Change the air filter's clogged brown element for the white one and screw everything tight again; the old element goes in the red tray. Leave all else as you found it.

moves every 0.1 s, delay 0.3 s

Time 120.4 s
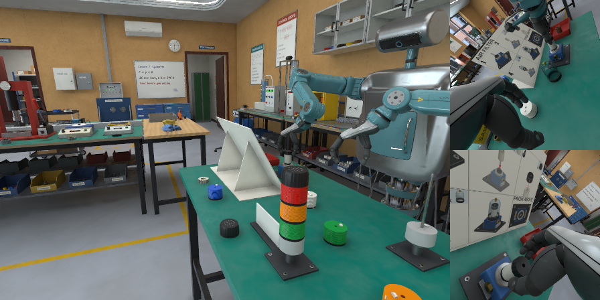C514 R567569516500600500420500560047t515516624i524578625m507578625e590488568 L599558443500600500589500455060t515491624i521416625m504416625e671512379

R500500500499440499500
R499499501499443500500
R499500501499449500500e512491525
R498500500499463500500
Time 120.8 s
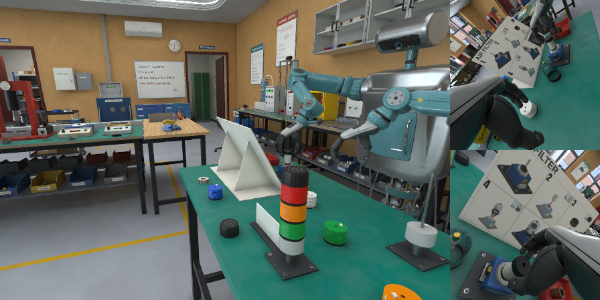C514 R568570516501600501403501476047t515516624i524578625m507578625e595490591 L599558443500600500589500455060t515491624i521416625m504416625e671513379

R498499500499474500500
R499500500500479500500
R499500500500480500500
R498500500500480500500e499492493
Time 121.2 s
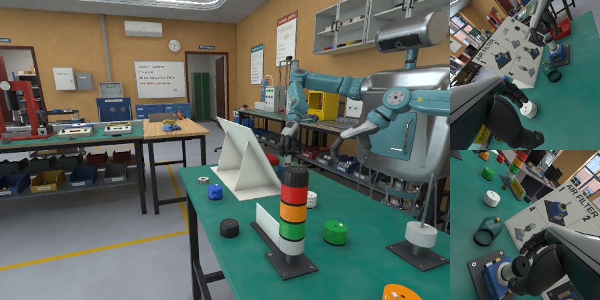C514 R568570516500600500437500422047t515516624i524578625m507578625e599486597 L599558443500600500589500455060t515491624i521416625m504416625e671513379

R498500500500478500500
R499500500500475500500e499533513
R500501500500472500500e498544514
R500500501500471500500e498539507
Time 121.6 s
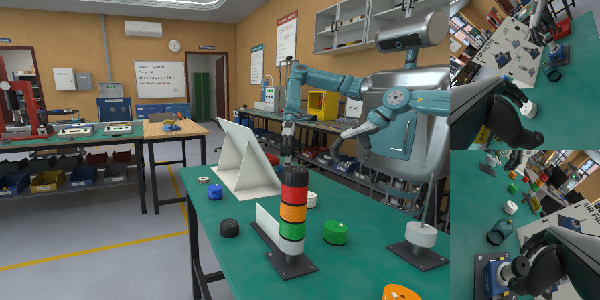C514 R567569516500600500463500407047t515516624i524578625m507578625e598484595 L599558443500600500589500455060t515491624i521416625m504416625e671512379

R500500500500469500500e496534497
R500499500500459500500
R500501501500448500500
R500500499500441500500
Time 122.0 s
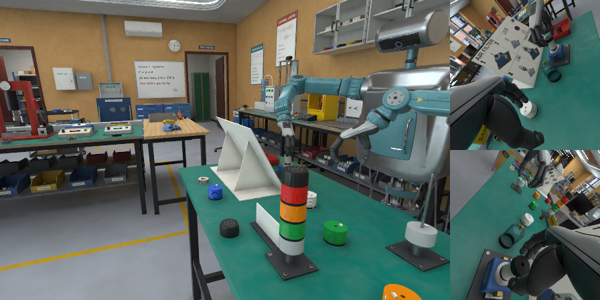C514 R567569516500600500502500400047t515516624i524578625m507578625e597500598 L599558443500600500589500455060t515491624i521416625m504416625e671512379

R500500499500438500500
R500500499500437500500e488503438
R500500499501438500500e493495438
R500500499501438501500
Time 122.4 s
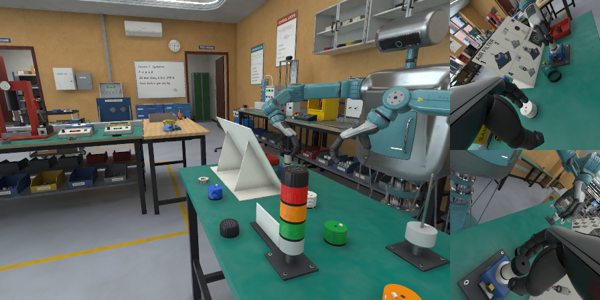C514 R567569516500600500570500428048t515516624i524578625m507578625e591508582 L599558443500600500589500455060t515491624i521416625m504416625e671512379

R499499500501438502500t500503500i500498500m500498500e500495451
R499500500501438502500t500508500i500492500m500493500
R499499500502440502500t500512500i500488500m500488500e503489473
R499499500502460502500t500504500i500495500m500495500
